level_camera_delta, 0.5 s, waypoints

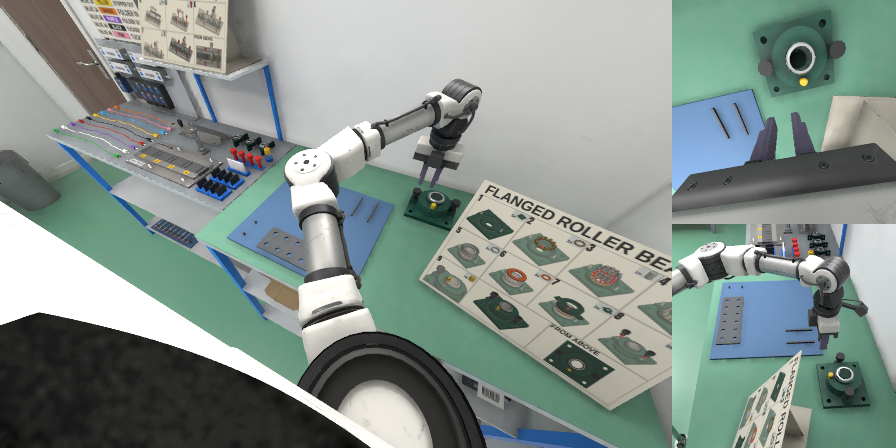R 265 419 514, 1 100 1, 89 0 -45, 21. Base. Head 26 50. Camera 1432, 0 77 64, 100 0 0

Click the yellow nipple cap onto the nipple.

R493496500500500500539 B500500500 E499500
